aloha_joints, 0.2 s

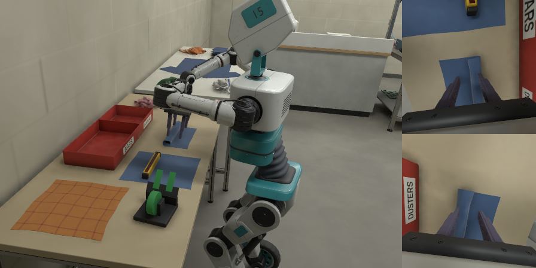R joints 109 33 -119 99 98 -65 -45, 499 -154 43, 12 3 -99, -96 -27 -12, 53. L joints 95 7 -99 87 89 -82 6, 462 -20 42, 11 3 -99, 96 26 12, 52. Torso joints 293. Base. Camera -272 1360 770, 36 -84 -42, -91 -41 5
[1.659, 0.126, -1.732, 1.526, 1.549, -1.437, 0.101, 0.41, 1.902, 0.583, -2.071, 1.727, 1.717, -1.142, -0.778, 0.41, 0.293, 0.000, 0.000, 0.000]

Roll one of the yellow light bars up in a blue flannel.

[1.665, 0.126, -1.723, 1.511, 1.559, -1.446, 0.085, 0.41, 1.907, 0.576, -2.062, 1.709, 1.732, -1.157, -0.787, 0.41, 0.293, 0.000, 0.000, 0.000]
